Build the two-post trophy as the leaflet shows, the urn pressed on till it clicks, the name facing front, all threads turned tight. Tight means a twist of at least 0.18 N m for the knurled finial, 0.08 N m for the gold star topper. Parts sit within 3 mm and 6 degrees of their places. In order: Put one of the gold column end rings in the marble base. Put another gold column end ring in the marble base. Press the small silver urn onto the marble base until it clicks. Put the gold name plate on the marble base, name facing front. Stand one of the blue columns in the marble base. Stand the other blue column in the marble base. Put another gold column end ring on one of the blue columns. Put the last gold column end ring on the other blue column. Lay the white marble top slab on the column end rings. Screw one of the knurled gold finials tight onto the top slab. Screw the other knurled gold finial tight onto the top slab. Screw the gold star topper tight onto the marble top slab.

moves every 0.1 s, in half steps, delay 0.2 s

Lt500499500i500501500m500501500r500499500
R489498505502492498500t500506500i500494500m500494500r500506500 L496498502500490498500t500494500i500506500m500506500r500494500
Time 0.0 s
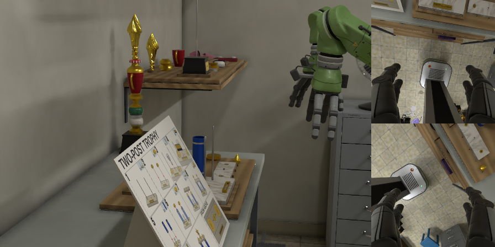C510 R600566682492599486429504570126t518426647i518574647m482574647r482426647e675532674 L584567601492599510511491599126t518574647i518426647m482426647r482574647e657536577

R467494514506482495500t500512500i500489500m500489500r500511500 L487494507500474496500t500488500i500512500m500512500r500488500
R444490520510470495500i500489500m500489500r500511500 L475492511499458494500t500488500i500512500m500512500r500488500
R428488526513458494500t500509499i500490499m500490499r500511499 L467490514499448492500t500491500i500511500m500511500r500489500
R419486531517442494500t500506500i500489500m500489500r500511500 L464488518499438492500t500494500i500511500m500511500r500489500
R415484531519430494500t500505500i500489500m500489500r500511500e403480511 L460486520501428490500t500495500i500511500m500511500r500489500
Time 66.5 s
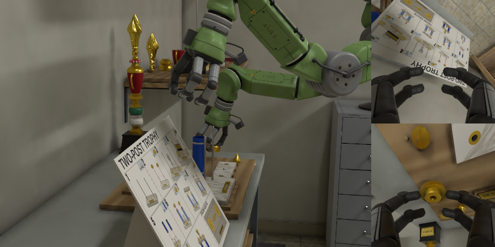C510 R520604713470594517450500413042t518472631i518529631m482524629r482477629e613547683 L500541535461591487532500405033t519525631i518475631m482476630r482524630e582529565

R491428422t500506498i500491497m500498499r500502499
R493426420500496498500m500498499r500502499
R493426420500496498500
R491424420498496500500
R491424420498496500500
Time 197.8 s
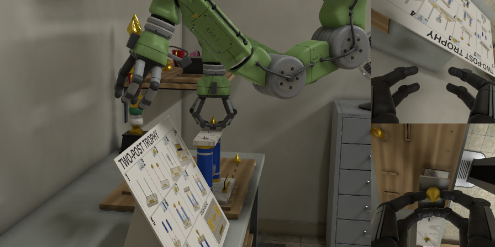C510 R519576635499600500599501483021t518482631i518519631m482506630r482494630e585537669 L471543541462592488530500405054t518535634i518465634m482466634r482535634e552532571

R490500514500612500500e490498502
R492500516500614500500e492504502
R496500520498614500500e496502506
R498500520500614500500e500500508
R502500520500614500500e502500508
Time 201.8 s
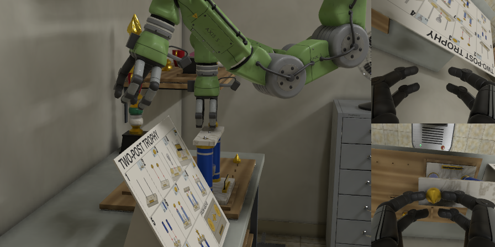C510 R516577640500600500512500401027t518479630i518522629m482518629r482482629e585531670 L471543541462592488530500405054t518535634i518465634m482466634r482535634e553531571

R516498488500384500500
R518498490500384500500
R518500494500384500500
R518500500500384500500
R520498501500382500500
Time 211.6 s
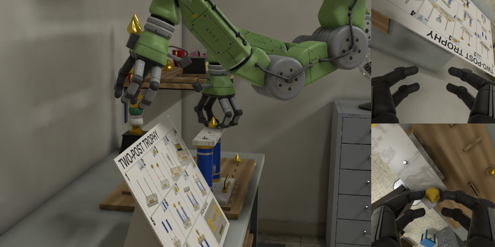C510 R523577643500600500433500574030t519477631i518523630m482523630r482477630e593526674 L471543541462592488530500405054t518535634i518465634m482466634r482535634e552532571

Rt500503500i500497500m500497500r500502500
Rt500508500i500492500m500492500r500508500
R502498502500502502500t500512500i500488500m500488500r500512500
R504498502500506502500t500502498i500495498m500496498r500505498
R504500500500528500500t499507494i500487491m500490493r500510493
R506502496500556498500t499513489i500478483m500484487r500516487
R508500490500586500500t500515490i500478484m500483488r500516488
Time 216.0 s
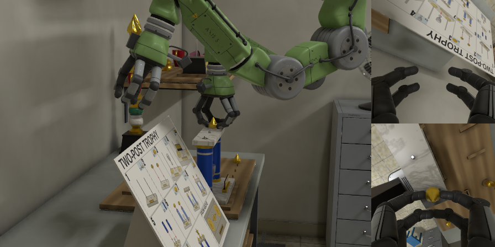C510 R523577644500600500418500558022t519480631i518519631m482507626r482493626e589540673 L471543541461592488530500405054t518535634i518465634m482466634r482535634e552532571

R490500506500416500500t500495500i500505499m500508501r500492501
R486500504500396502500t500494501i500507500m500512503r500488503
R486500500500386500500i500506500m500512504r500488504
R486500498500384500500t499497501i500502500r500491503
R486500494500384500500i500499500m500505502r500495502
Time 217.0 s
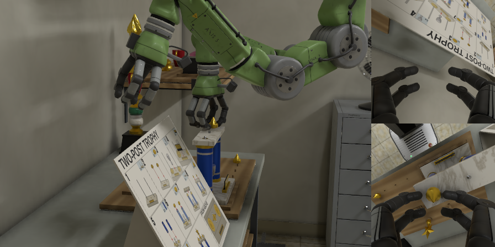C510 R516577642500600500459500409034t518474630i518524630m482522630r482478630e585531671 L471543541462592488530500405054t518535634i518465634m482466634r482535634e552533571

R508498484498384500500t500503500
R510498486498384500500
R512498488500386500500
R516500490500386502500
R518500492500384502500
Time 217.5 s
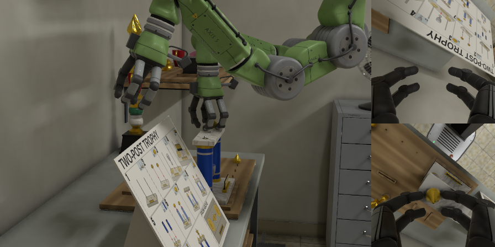C510 R516577638500600500561500421030t518477630i518523631m482522630r482478630e585526670 L471543541462592488530500405054t518535634i518465634m482466634r482535634e552532571

R518498496500384500500
R520498499500386500500e510500504
R520500503500386500500e512514506 Le500496502
R518500508500384500500e512514506
R516498510500384500500e512506508
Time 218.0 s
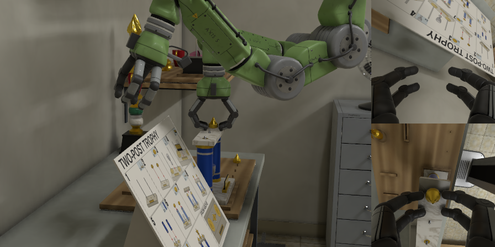C510 R521577636500600500597500525030t518477630i518523630m482522630r482478630e589526671 L471543541462592488530500405054t518535634i518465634m482466634r482535634e552532571

R516500514500384500500e512504508
R512500516500386500500e510504508
R508500518500386500500e508504508
R506498518500384500500e506502506
R502498520500384500500e502500506
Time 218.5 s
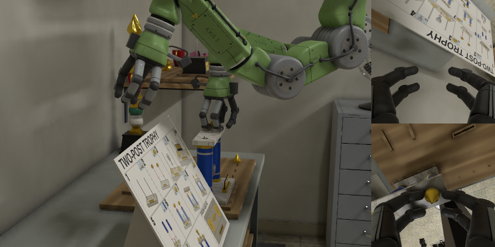C510 R524577639500600500525500597030t518477630i518523630m482522630r482478630e593527673 L471543541462592488530500405054t518535634i518465634m482466634r482535634e552532571

R498498518500388500500e498502504
R496500514500404500500e496500502
R496500512500424500500
R498498508500458500500
R502500504500486500500
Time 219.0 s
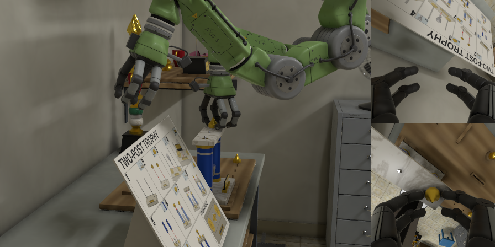C510 R524577643500600500442500581030t518477630i518523630m482522630r482478630e593527674 L471543541462592488530500405054t518535634i518465634m482466634r482535634e552532571

hold
R502498500
Rt500502500i500497500m500497500r500502500
Rt500508500i500492500m500492500r500508500
Rt500511500i500488500m500489500r500511500
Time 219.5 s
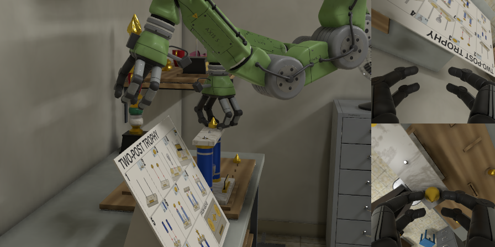C510 R523577643500600500432500574030t518477630i518523631m482522630r482478630e593526674 L471543541462592488530500405054t518535634i518465634m482466634r482535634e552532571

Rt500500499i500498499m500498499r500501499
R502500502500506500500t500505495i500490493m500492494r500507495
R504502500500530500500t500512491i500480486m500486489r500514489
R506500494500556500500t500515491i500477484m500481487r500519487
R508498490500584500500i500478487m500487492r500513492
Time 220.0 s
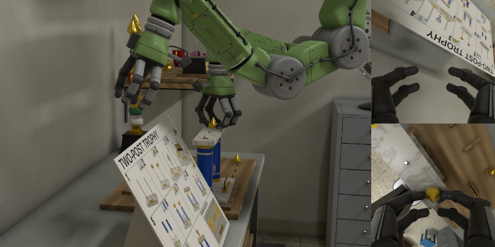C510 R524577643500600500436500577022t518480630i518518630m482513627r482486628e593527674 L471543541462592488530500405054t518535634i518465634m482466634r482535634e552532571

R506496486500606502500t501518491i500475486m500487494r500513494
R502496484500614502500
R498496484500616500500
R494498486500616500500
R490498488500616500500
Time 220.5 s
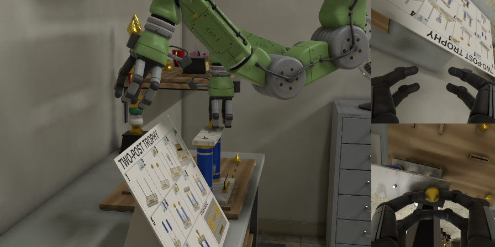C510 R525577639500600500527500596020t519482630i518518630m482505625r482494625e592532673 L471543541461592488530500405054t518535634i518465634m482466634r482535634e552532571

R488498490500616500500t500517490i500476485m500490493r500511493
R486498494500616500500t500516491i500477486m500490494r500510494
R486498498500616500500i500477487m500491495
R484498502500616500500t499515491i500478487m500492495r500509494e482508492
R484498506500616500500t499515492r500509495e484500494
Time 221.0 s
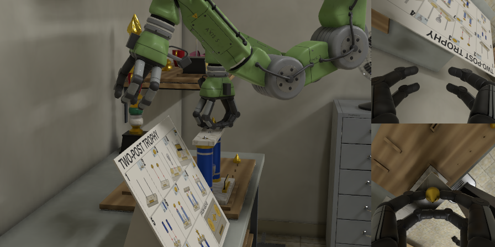C510 R522577636500600500595500533020t519482630i518518630m482505625r482494625e587536670 L471543541462592488530500405054t518535634i518465634m482466634r482535634e552532571

R484498508500618502500i500479488r500508495e488498496
R486498512500618502500e490498498
R488498516500616500500t501514492e490500500
R492500518500616500500e492502502
R495500520500616500500m500493496e496500504
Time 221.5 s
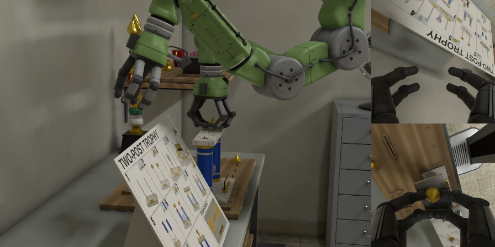C510 R517577637500600500573500432020t518482631i518518631m482505625r482494626e583536669 L471543541462592488530500405054t518535634i518465634m482466634r482535634e552532571

R501498522500616500500i500480488m500494496r500507495e500498506
R505498522500616500500e504500506
R506498520500616500500i500479488e506500508
R510498520500616500500m500493496e508500508
R514498516500616500500e510502508
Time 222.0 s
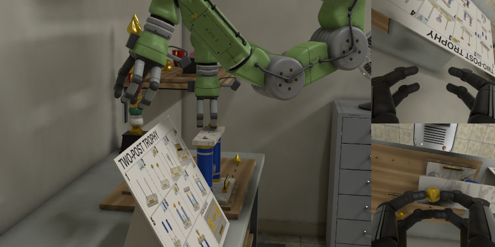C510 R516577642500600500465500406020t519482630i518518631m482505625r482494625e584537671 L471543541462592488530500405054t518535634i518465634m482466634r482535634e552532571

R516498514500616500500e512502508
R518498510500616500500e512502508
R520498507500616500500e512502506
R520498503500616500500e512504504
R518498500500612500500e512510502
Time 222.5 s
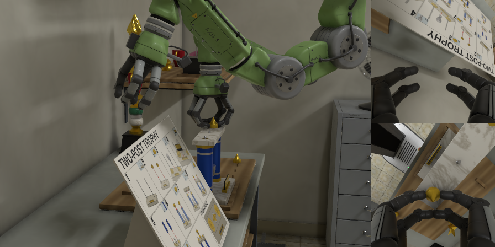C510 R519577645500600500403500475020t519482630i518518631m482505625r482494625e588537673 L471543541462592488530500405054t518535634i518465634m482466634r482535634e552532571

R516498498500596500500
R512498496500576500500
R506498498500542500500
R502498500500514500500i501479488
Rt499514492i501479487r500508495
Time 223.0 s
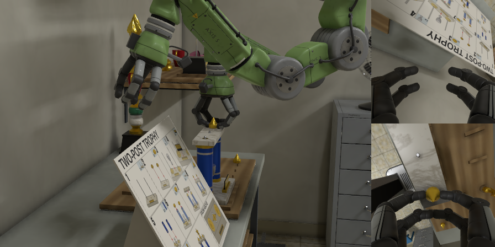C510 R523577644500600500418500557020t519482630i518518631m482505625r482494625e589540673 L471543541462592488530500405054t518535634i518465634m482466634r482535634e552532571

Ri501479487
Rt499511494i501483491m500494497r500506496
Rt500504498i500494498m500498499r500502499
Rt501500500i500500501m500501500r500499500
Rt501499500i500501500r500499500
R502500502500492500500t500499500i500502500m500502500r500498500
R498500504500470500500t500498499i500502499m500502500r500498500
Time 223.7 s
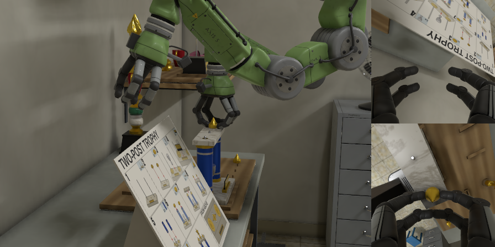C510 R523577644500600500419500559024t519480631i518519632m482507626r482493626e589540673 L471543541462592488530500405054t518535634i518465634m482466634r482535634e552532571

R494500506500444500500t500495500i500505499m500508501r500492501
R490500506500414500500t500494501i500507499m500512503r500488503
R486500504498394500500t500496501i500504500m500512504r500489504
R486500502498386500500t500498501i500499500m500509504r500492503
R486500498500384500500r500495502
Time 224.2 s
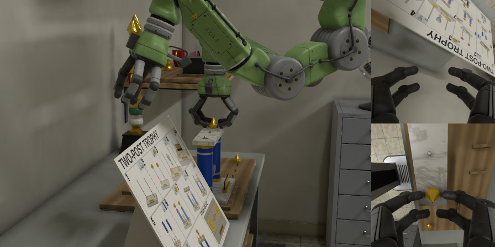C510 R520577644500600500400500503035t519475631i518526630m482517628r482482628e588537673 L471543541462592488530500405054t518535634i518465634m482466634r482535634e552532571

R486500494500384502500t500501500m500503501e492474496 Le498502500
R488500490500384502500
R492500488500384500500
R494498486500384500500
R498498486498384502500
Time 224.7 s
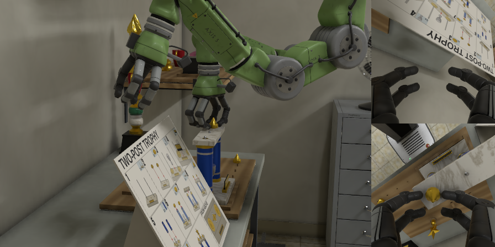C510 R516577642501600500459501409031t519475631i518523630m482522630r482477630e585531672 L471543541461592488530500405054t518535634i518465634m482466634r482535634e552533571

R502498484498384502500
R506498484500384500500t500502499
R510500486500384500500t500502500
R512500488500384500500
R516498490500386500500
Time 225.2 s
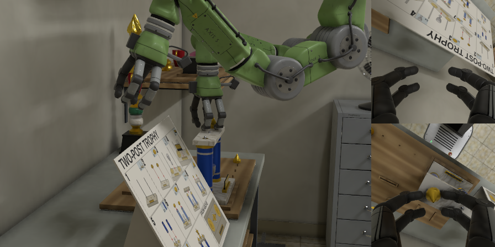C510 R517577638500600500561500421030t519477630i518523630m482522630r482477630e585527670 L471543541462592488530500405054t518535634i518465634m482466634r482535634e552533571

R518498492500386500500
R518498496500384502500e512498504
R520498499498384500500e512510504 Le502496502
R520500503500384500500e512510506
R518500508500384500500e512506506
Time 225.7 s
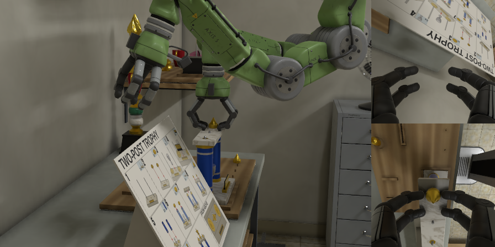C510 R521576636500600500599500516029t519477631i518523630m482522630r482477630e588525671 L471543541462592488530500405054t518535634i518465634m482466634r482535634e552532571

R518500510500384500500e512506508
R514500514500384500500e512506508
R512498516500384500500e510506508
R510498518500384500500e508504508
R506498518500384500500e506502506
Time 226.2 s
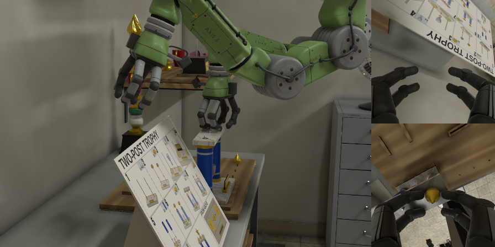C510 R524577638500600500543500590029t519477631i518523630m482522630r482477630e592527673 L471543541462592488530500405054t518535634i518465634m482466634r482535634e552532571

R501500520500384500500e500500504
R496500518500388500500e498498504
R496500514500404500500e498496502
R496498512500424500500e496500500
R498498508500456500500e496502500
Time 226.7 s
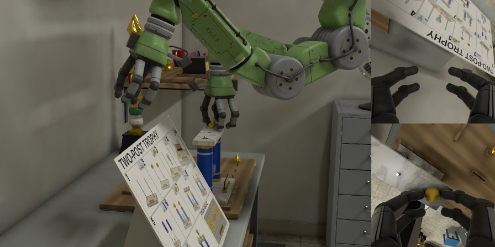C510 R524577643500600500446500584029t519477631i518523630m482522630r482477630e593527674 L471543541461592488530500405054t518535634i518465634m482466634r482535634e552532571

Re498502500
hold
hold
Rt500505500i500495500m500495500r500505500
Rt500511500i500489500m500489500r500511500
R502500502500502500500t500502499i500497499m500497499r500503499
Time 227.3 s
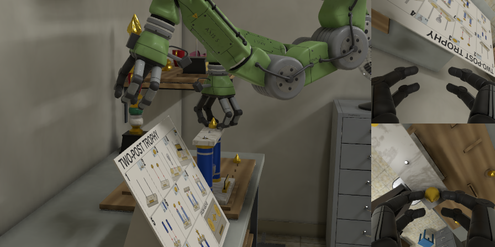C510 R523577643500600500431500572028t519478631i518522630m482522630r482478630e593527674 L471543541462592488530500405054t518535634i518465634m482466634r482535634e552532571

R502500502500506500500t500505496i500491495m500492495r500508495
R504502500500530500500t500511491i500482487m500486489r500514489
R506500494500556500500t500516490i500477485m500481487r500519487
R508498490500586500500i500479487m500486492r500514492
R508496486500606500500t499518491i500475486m500489496r500512496
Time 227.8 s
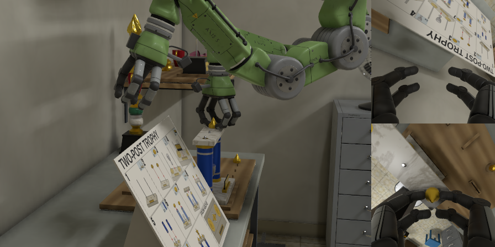C510 R524577643500600500448500585020t519481629i518518629m482506622r482494622e593528674 L471543541462592488530500405054t518535634i518465634m482466634r482535634e552532571

R504496484500616500500
R500496484500618502500
R496498486500616502500t501518490m500488493r500512492
R492498488500616500500
R490498490500616500500
